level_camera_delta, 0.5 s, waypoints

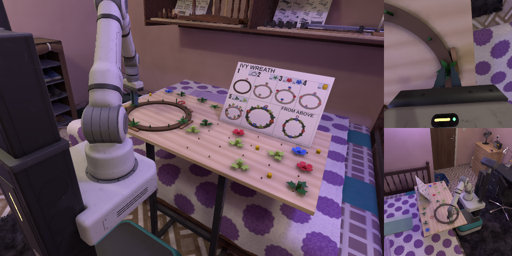R -289 459 1122, 0 100 0, -75 0 66, 13. Base. Camera 506, 2 47 88, 100 -4 0

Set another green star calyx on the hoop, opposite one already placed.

R500497500500500500514 B500500500
